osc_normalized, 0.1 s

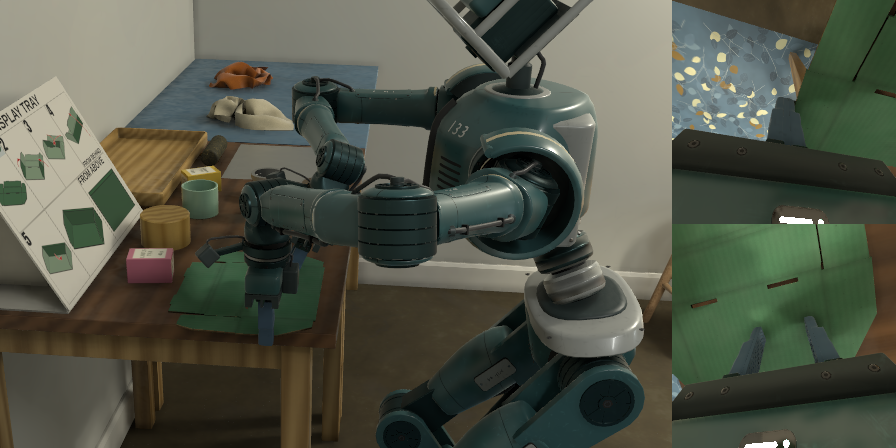R 377 42 17, 37 0 -93, -2 -100 0, 50. L 393 245 8, 1 0 -100, -1 -100 0, 0. Base. Camera 252 1434 668, 3 -93 -37, -100 -5 3

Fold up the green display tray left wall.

[0.000, 0.000, 0.006, 0.000, 0.000, 0.000, 0.09, 0.003, -0.006, 0.000, 0.000, 0.000, 0.000, 1.00, 0.000, 0.000, 0.000]
